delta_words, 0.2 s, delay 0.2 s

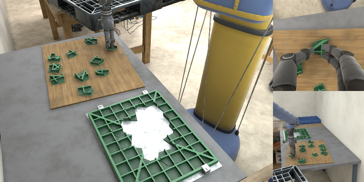R -165 714 1268, 0 100 0, 27 0 -96, 24, tips 0 -26 176, 15 20 178, -15 21 177. Base. Camera 754, 0 65 76, 100 0 0

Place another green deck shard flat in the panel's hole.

R up 22 tipaway 0 close 15t500506498i500495498m500495499 B500500500
